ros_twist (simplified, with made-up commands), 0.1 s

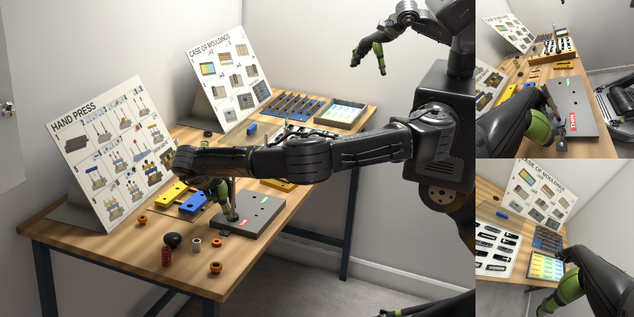R 341 -417 232, 1 0 -100, 94 -35 0, 96, tips 15 -12 123, 21 106 124, 4 106 125, -13 107 122, -28 104 102. L 467 326 49, -36 -13 -92, -34 94 0, 24, tips 15 -20 125, 15 -74 126, 7 -43 74, -10 -41 65, -22 -40 58. Base. Camera -113 1522 828, 39 -81 -43, -90 -44 2

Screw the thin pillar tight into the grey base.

right_twist: {linear: {x: 0.000, y: 0.000, z: 0.000}, angular: {x: 0.00, y: 0.00, z: 0.00}}
right_gripper: {position: 0.096}
right_thumb: {thumb_x: 0.000, thumb_y: 0.000, thumb_z: 0.000}
right_index: {index_x: 0.000, index_y: 0.000, index_z: 0.000}
right_middle: {middle_x: 0.000, middle_y: 0.000, middle_z: 0.000}
right_ring: {ring_x: 0.000, ring_y: 0.000, ring_z: 0.000}
right_little: {little_x: 0.000, little_y: 0.000, little_z: 0.000}
left_twist: {linear: {x: -0.004, y: 0.011, z: -0.005}, angular: {x: 0.03, y: 0.00, z: 2.00}}
left_gripper: {position: 0.024}
left_thumb: {thumb_x: 0.000, thumb_y: 0.000, thumb_z: 0.000}
left_index: {index_x: 0.000, index_y: 0.000, index_z: 0.000}
left_middle: {middle_x: 0.000, middle_y: 0.000, middle_z: 0.000}
left_ring: {ring_x: 0.000, ring_y: 0.011, ring_z: 0.004}
left_little: {little_x: 0.000, little_y: 0.000, little_z: 0.000}
cmd_vel: {linear: {x: 0.000, y: 0.000}, angular: {z: 0.00}}
